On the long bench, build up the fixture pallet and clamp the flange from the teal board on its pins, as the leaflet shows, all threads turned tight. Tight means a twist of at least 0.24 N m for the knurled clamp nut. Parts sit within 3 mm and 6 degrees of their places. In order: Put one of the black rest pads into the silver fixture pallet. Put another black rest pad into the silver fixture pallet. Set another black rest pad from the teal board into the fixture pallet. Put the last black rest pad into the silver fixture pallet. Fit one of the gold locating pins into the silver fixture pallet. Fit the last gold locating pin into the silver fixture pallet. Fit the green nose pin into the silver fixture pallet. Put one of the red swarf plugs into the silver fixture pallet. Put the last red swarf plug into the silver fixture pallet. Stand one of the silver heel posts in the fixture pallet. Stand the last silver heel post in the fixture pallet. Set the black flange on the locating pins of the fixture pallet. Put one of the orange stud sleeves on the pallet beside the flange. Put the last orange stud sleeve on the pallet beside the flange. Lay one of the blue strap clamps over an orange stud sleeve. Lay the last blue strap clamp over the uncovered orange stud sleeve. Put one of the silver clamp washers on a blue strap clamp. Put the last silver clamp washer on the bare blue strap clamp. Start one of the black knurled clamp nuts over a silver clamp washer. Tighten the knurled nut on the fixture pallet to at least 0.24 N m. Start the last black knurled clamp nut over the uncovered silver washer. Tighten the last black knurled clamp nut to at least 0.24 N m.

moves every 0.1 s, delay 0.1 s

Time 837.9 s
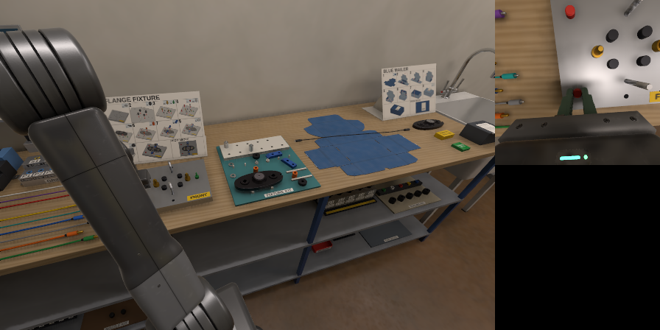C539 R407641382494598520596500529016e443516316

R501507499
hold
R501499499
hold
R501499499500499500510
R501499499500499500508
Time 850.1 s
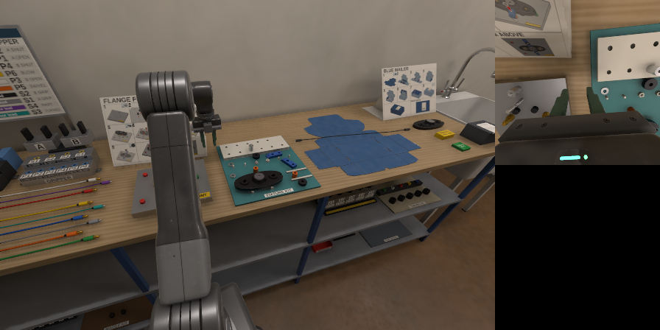C539 R463627448499600500596501529035e463539360

R564500523
R563501523
R557504521
R548507517
R530510510
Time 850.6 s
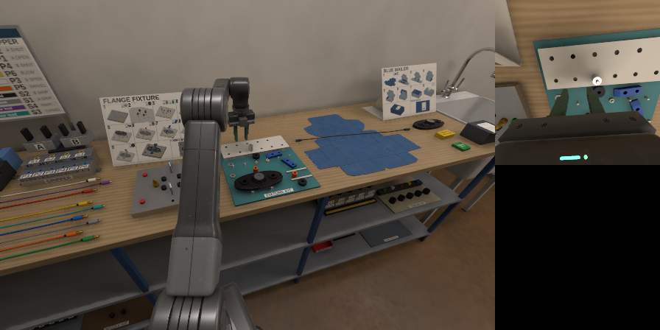C539 R496628461499600499596501529035e479552371

R514511504
R503507501
R500503499
hold
hold
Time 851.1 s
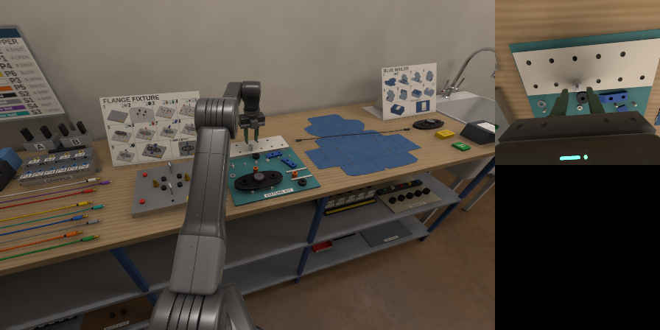C539 R505633464500600500596500529035e483558375

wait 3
R499499498
hold
hold
R499499499
hold
R499500498
R499505498
